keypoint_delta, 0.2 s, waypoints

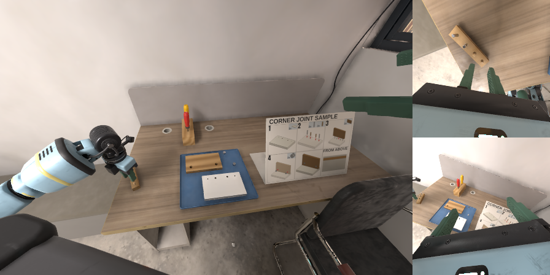R 267 70 213, -29 40 87, 79 -42 46, 110. L -318 495 325, -1 100 1, 91 1 -41, 30. Base. Camera 579, 0 66 76, 100 0 0

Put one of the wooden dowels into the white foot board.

R499499499501500501501500500 L500520500490500505510500495 B500500500
